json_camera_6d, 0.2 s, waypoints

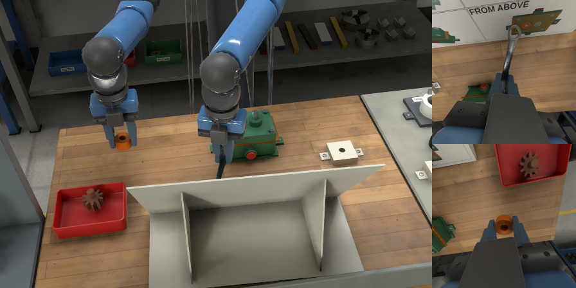R -209 -10 1072, 4 72 70, -99 12 -7, 37. L 17 26 1050, 4 72 70, -98 -11 17, 13. Base. Camera 839, -4 -72 -70
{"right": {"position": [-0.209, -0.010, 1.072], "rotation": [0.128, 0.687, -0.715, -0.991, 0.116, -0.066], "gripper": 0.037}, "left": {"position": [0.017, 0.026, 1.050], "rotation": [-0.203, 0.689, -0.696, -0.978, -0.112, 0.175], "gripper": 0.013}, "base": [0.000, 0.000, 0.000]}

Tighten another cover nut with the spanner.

{"right": {"position": [-0.208, -0.011, 1.072], "rotation": [0.122, 0.686, -0.717, -0.992, 0.115, -0.059], "gripper": 0.027}, "left": {"position": [0.017, 0.023, 1.053], "rotation": [-0.204, 0.688, -0.697, -0.978, -0.113, 0.175], "gripper": 0.000}, "base": [0.000, 0.000, 0.000]}
